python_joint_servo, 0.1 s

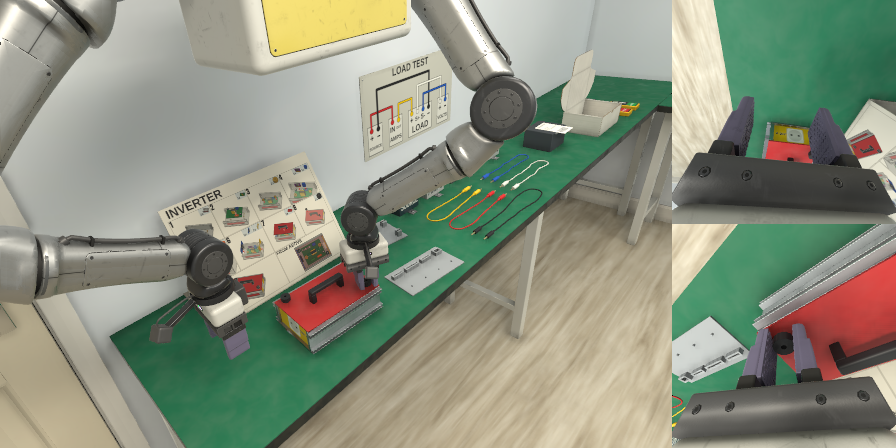R joints -46 2 -28 98 -21 -57 60, -2 -84 83, 0 0 -100, 45 89 0, 21. L joints -13 56 -80 119 -4 -62 -7, 8 251 158, 0 -1 -100, 100 -6 0, 60. Torso joints 683. Base. Camera -550 444 694, 66 -55 -52, -68 -72 -10
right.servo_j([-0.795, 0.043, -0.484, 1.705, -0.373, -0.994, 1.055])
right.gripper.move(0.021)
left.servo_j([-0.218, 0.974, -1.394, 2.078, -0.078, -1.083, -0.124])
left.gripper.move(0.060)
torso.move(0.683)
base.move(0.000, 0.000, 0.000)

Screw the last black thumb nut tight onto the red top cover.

right.servo_j([-0.859, -0.116, -0.314, 1.708, -0.392, -0.927, 1.356])
right.gripper.move(0.015)
left.servo_j([-0.218, 0.976, -1.394, 2.082, -0.078, -1.085, -0.124])
torso.move(0.682)
